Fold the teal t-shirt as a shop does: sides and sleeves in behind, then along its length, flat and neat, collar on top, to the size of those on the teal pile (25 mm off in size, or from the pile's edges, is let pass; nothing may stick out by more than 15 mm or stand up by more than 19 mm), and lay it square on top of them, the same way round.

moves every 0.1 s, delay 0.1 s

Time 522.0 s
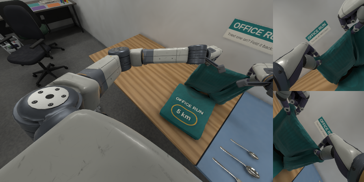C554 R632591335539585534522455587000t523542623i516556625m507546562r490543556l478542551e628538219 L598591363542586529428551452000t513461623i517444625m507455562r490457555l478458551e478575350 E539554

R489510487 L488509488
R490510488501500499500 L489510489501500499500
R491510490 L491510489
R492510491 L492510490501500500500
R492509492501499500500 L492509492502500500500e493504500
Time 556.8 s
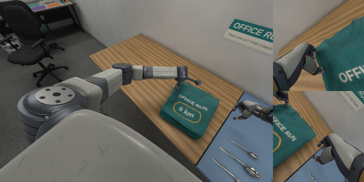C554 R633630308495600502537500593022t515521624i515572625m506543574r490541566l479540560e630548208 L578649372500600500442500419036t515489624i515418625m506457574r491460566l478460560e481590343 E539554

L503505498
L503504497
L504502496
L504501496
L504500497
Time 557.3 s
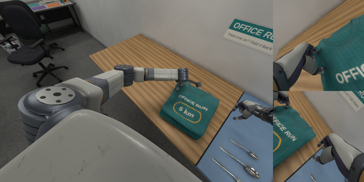C554 R633630308495600502537500593022t515521624i515572625m506543574r490541566l479540560e630548208 L580651371500600500442500419036t515489624i515418625m506457574r491460566l478460560e483591341 E539554

L503501498
hold
L501500499t501500501
hold
hold
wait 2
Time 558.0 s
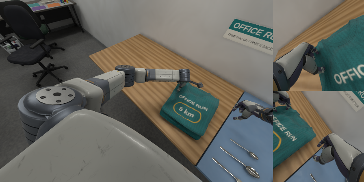C554 R633630308495600502537500593022t515521624i515572625m506543574r490541566l479540560e630548208 L581651370500600500442500419036t515489625i515418625m506457574r491460566l478460560e484591341 E539554

L500497500
L500494500
L500491500t501500499
L500490500t500500499e499493504
L499487501
L498484501
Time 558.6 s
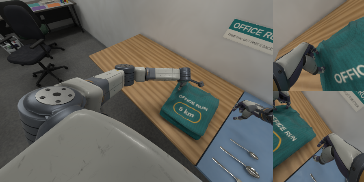C554 R633630308495600502536500593022t515521624i515572625m506543574r490541566l479540560e630548208 L581648370500600500442500419036t516488624i515418625m506457574r491460566l478460560e484590342 E539554

L497482500
L496482500
L487485501499500499500
L476489501498500498500
L470492501498501497500
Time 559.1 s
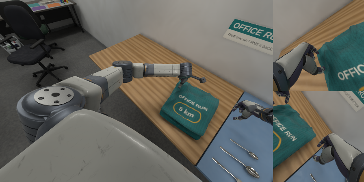C554 R632630308495600502536500593022t515521624i515572625m506543574r490541566l479540560e630548208 L577639370501600500442500419036t515489624i515418625m506457574r491460566l478460560e477587346 E539554

L469493501498501497500
L469493501497501497500
L470492500497500497500e465494507
L470493500497500497500
L472493500498501497500
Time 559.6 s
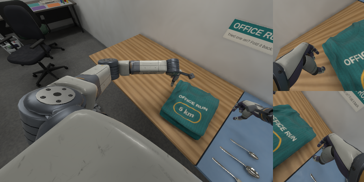C554 R633630308495600502537500593022t515521624i515572625m506543574r490541566l479540560e630548208 L562635371507600496441500419036t515489624i515418625m506457574r491460566l478460560e459585349 E539554

L481496501
L492498500
L500500500499500500500
hold
hold
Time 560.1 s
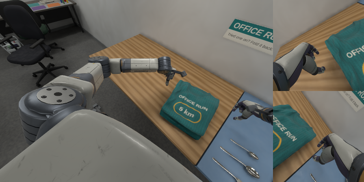C554 R633630308495600502537500593022t515521624i515572625m506543574r490541566l479540560e630548208 L556634371509599494441500420036t515489624i515418625m506457574r491460566l478460560e453584349 E539554

R499504509500504500500t500490500i500510500 L503501494t500495500i500505500
R499507518500508501500 L505502487
R499510523501510501500 L508504482t500495500i500505500
R500511523501510501500e496507524 L508505483t500496500i500505500
R500511522501510501500 L508505483500501500500t500496500
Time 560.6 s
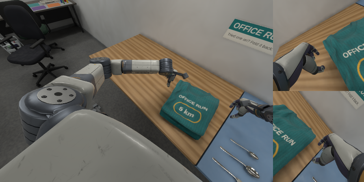C554 R632632314494600503544500590035t515512624i515581625m506543574r490541566l479540560e630551214 L558634366509599494441500420029t515484624i515423625m506457574r491460566l478460560e455586349 E539554

R499510522501510501500 L508504482
R499509522501510501500 L508503482t500494499i500506499m500500499r500500499l501500499
R499510522501510501500 L508504483t499499500i499500500m500499500r499500500l501500500
R500511521501510501500 L507505484t500494499i500507499m500499499r500500499l500500499
R498512519501510501500 L507507485500501501500t500501501i500498501m500500501r500499500l500500501
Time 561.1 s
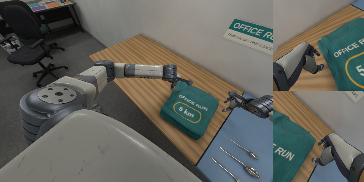C554 R632638326493600506560500580037t515511624i515582625m506543574r490541566l479540560e626557228 L562637357509599494440500420021t515479624i515428625m506457574r490460566l479460559e460589347 E539554

R498513515 L505510489
R497514511 L504513492t500503501r500500501
R498514507 L503515494
R497514504500500500500e496506508 L502515496e502504498
R497513503 L501515498
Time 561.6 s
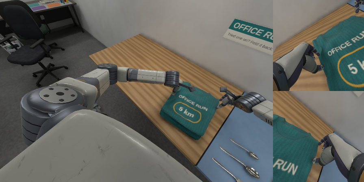C554 R631645332492599507566500575037t515511624i515582625m506543574r490541566l479540560e623562235 L565643352508599494439500421022t515479625i516427626m506457575r490460566l479461560e462593345 E539554

R497512503 L501514499
R497511503 L501512499
R498509502 L501511499
R497508502 L501510499
R497507503 L500510499
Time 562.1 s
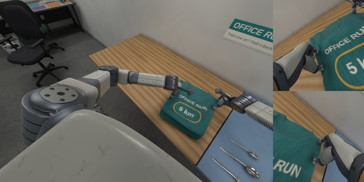C554 R630650333492599507566500575037t515511624i515582625m506543574r490541566l479540560e621564237 L565648352508599494439500421022t515479625i516427626m506457575r490460567l479461560e463594344 E539554

R496505503 L500508500
R496503503 L499505501
R496502503 L500503501i499500500
R496501503
R496501504 L500501500i499499500
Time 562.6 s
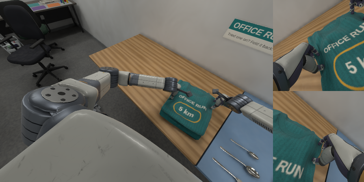C554 R628652334492599507566500575036t515511624i515582625m506543574r490541566l479540560e620566239 L565651352508599494439500421022t515479625i515427626m506457575r490460567l479461560e463595343 E539554

R496501504
R496501504i499500500
R496500503 L500501500
hold
R499500501 L500501500
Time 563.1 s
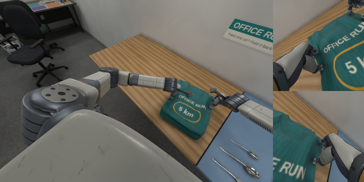C554 R626652336492599507566500575036t515511624i514582625m506543574r490541566l479540560e619566240 L565652352508599494439500421023t515479625i515427626m506457575r490460567l479461560e463596343 E539554

Li500500499
Ri501501500 Lt500501499
hold
Li500499500
Rt501500500
Lt500494500i500504500m500500499r500500499l500500499
Ri500500501 Lt501489499i501510499m500500497r500500497l500500497
Lt501484497i502514497
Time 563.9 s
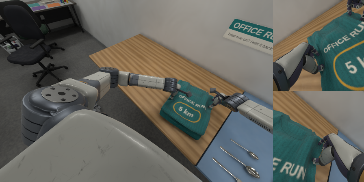C554 R626652336492599507566500575037t515511624i515583625m506543574r490541566l479540560e619566240 L565652352508599494439500421020t515477624i515428625m506457574r490460566l479461560e463596343 E539554

Lt501489498i501510498m500500497r500500497l501500497
Lt500496500i500504500m500500497r500500497l501499498
Rt500504500i500499499 Lt499502501i499499501m500500497r500500497l501499498
Rt501509499i501494499m500500498r500500498l500500498 Lt499504501i499498501m500500497r500500497l500500498
Rt501514499i501488499m500500497r500500497 Lt499503501r500499498l500500498
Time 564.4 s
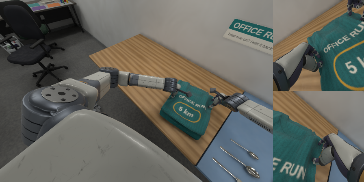C554 R626652336492599507566500575035t515513624i515582626m506543574r490541566l479540560e619566240 L565652352508599494439500421004t516467623i516438624m506457569r491460561l479460555e463596343 E539554

Rt501510499i501491499m500500497l501500497 Lt500502501i500498501m500499499l500500499
Rt500506500m500500497r500500497 Lt500502501i500498501m500499501r499499501l500500501
Rt500503500i500498500m500500497r500500497l501501498 Lm500500502r499500502
Rt499501500i499499500m500500497l500500498 Lm500500503r500500503l500501502
Ri499500500r499501498l500500498 Li499499500l500501502
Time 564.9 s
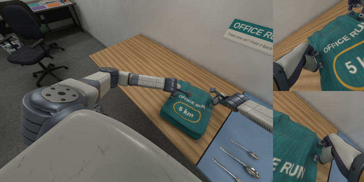C554 R626652336492599507566500575018t516525624i516572625m507544569r491541561l479540556e619566240 L565652352508599494439500421009t515470624i516436625m506457569r490459562l479460556e463596343 E539554

Rr499501500 Lm500500502r500500502
Rt500499500m500500501r500500501l500500501 Lm500500502l500500502
Rt500499501m500500502r500500502l500500502 Lr500500501
Ri500500501m500500503r500500502 Lr500500501
Rr500500502l500500502 Lm500500501
Rm500500502
Rt500501500i500498500r500499502 Lt500501501
hold
Rt500501500m500500501
Rt500501500 Lr500500501
Rl501499501
Rt500501500
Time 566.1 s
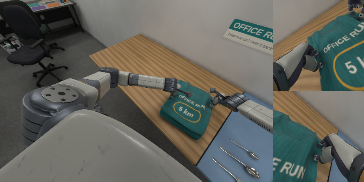C554 R626652336492599507566500575018t515525624i515572626m507543572r490540565l479539559e619566240 L565652352508599494439500421010t515471625i515435625m506457572r490460565l478461558e463596343 E539554

Rm500500501 Lm500499501
R500500500i500498500 L500499500
R500498500 L500497500
R500496500t500501500 L500496501
R500495500 L500495501
R501496499 L500495500
R502496499t500501500i500498500 L500493500
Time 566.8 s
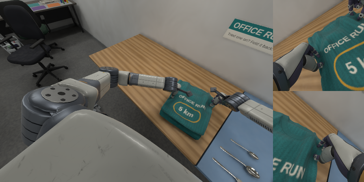C554 R626650336492599507566500575016t515526624i515571626m507543573r490540565l479539559e620565240 L565650352508599494439500421011t515471625i515435625m506456573r490460565l478461558e463595343 E539554

R503496498t500501500 L499493500
R503496498 L499492501
R503494497t500502500e503492496 L499490501t500506500i500495501m500500501r500500501l501500501
R502488496i500499500e504489496 L500486503t500509500i500492501
R501482496 L499483504
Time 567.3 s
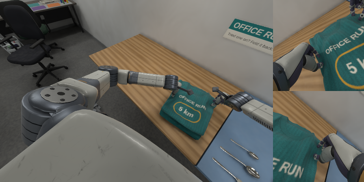C554 R627648335492599507566500575014t515527624i515569626m507543573r490540565l479539559e621562238 L565646352508599494439500421015t515474625i515432625m506456573r490460566l479461559e462593345 E539554

R501480496t500488500i500509500m500500501r500500501l500500501 L499481504
R501482489t500483500i500513500 L496483506t500508500i500492500
R503483477500501500500r500500501 L491484512t500509500i500490500
R503484467 L486486516500499500500e485488507
R503484463 L485486517e484487507
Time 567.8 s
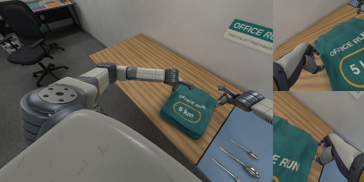C554 R628639328493599507567500575035t515512625i515581626m507543574r490540566l479539559e626557228 L562638356508599494439500420033t515486625i515420626m506456574r490460566l479461559e458589347 E539554

R502484462 L484486517
R502485463 L484486518
R502484464500501501500e507488464 L485487518500499500500
R502485464e505487464 L485487517e492494502
R502488471 L488489514e488491503
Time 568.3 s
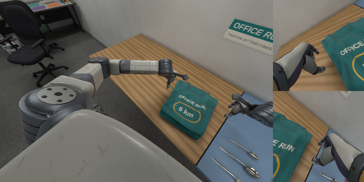C554 R629631310492599508567500574037t515511624i515582626m507543574r490540566l479539559e630551210 L554631365508599494441500420036t515488625i515418626m506456574r490460566l479461559e451584349 E539554

R501494484499500500500
hold
hold
R500501501
R498500499501500500500t500506500i500495500 L499500498500500499500t500495500i500504500
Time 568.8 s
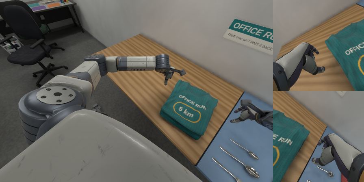C554 R629629304492599507567500574037t515511624i515582626m507543574r490540566l479539559e630550206 L552629367508599494441500420037t515488625i515417626m506456574r490460566l479461559e449582350 E539554

R489499494504499499500 L496499488502500497500
R479499489506499497500 L492498478504501494500t500495500i500504500
R473499486508499496500t500507499i500493499 L490498472505502493500t500497499i500503499
R472498486509498496500t500501500i500499500 L490498471505502492500t501489498i501511498m500500498r500500498l500500499
R472499487509498497500 L491499471505502492500t500497499i500505499m500501500r500501500l500501500
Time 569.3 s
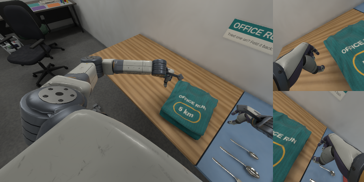C554 R621628300496599516566491574025t515519624i515574625m507543574r490540566l479539559e630554199 L549628359516599499440509421028t515482624i515423625m506456574r490460566l479461559e442585348 E539554

R472499487509498497500 L492500471505502492500t500502501i500499501m500500501l500500501
R472499487509498497500e498509487 L491500472505502492500i499495501r500500501l500500501
R473499486509498497500 L491499471505502492500
R472499486509498497500 L490499471505502492500t500501500e485506492
R472500486509498497500 L491499471505502492500
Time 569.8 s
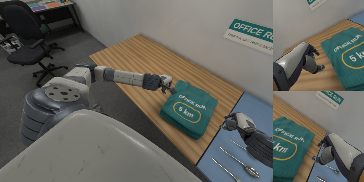C554 R608627294501595531563476574027t515517624i515576626m507543574r490540566l479539559e629560191 L545627345530595507440525424027t515482625i515424625m506456574r490460566l479461560e434589343 E539554

R472499487509498497500 L491499472505502492500
R473500487508498497500 L491500471505502492500
R473501488508498496500 L491501472504502492500
R474503488509499496500 L492503473505501492500
R475507489509499495500e496519503 L494507475507501492500
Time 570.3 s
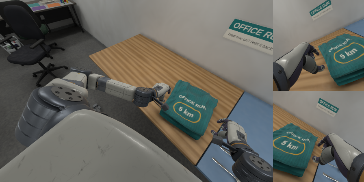C554 R594627288505589545558461571027t515517624i515576626m507543574r490540566l479539559e627568188 L541627331543589514442539429027t515482625i515424625m506456574r490460566l479461560e427595337 E539554

R477511490509500493500e496523506 L495511475508501492500
R479514491510500492500e494526509 L496514476509500492500
R480516491510500492500 L496516477510500492500
R480517492510500492500 L497517478510500492500e498519481
R479517492510500492500 L497517477510500492500e499517482
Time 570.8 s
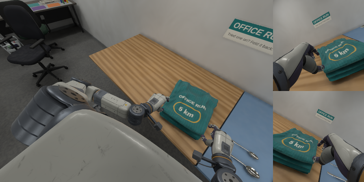C554 R584632284515579559552443563027t515517624i515576626m507543574r490540566l479539559e624581192 L539633320555579526448557436028t515482625i515424625m506456574r490460566l479461560e425605327 E539554

R481518492510500492500 L497517479510500492500
R484518494509500492500 L497518482509500492500
R487520496508499494500 L499520486508500493500
R491520499506499495500 L501521491506500495500
R495522500505500496500 L502522495505500496500
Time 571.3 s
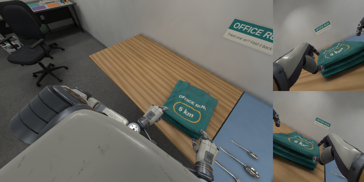C554 R576640281524568570545429554027t515517624i515576626m507543574r490540566l479539559e619592195 L539640312564568537456571445028t515482625i515424625m506456574r490460566l479461560e425611320 E539554

R497523502504500497500e490516511 L502523498504500497500
R498523502504500497500e491515511 L502523498504500497500
R498521502504500496500e491514510 L502521499504500497500
R499514501 L502514499503500498500
hold
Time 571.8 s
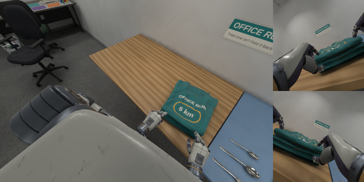C554 R574651282528560575539421548027t515517624i515576626m507543574r490540566l479539559e613600200 L540651310568560542461578452028t515482625i515424625m506456574r490460566l479461560e428616315 E539554

hold
R500500500
hold
R502499502499500501500 L501499504499500501500t500501500
R507496505496500504500 L503497509496500503500
R511494508493500506500 L506494513493500506500
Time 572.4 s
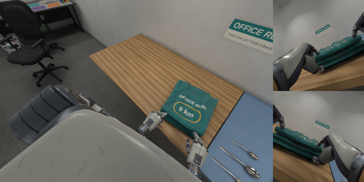C554 R575652282528561575540422549027t515517624i515576626m507543574r490540566l479539559e614599200 L540652311567561542460578451028t515483625i515424625m506456574r490460566l479461560e428615316 E539554

R513494509492500507500 L507494514491500507500
R512495509491500507500t500498500i500502500 L507494513491500507500t500501500i500498500
R511496508491500507500 L506496512492500507500e503491513
R510496508491500507500 L506497511492500507500t500501500
R510497508491500507500 L506497512491500507500
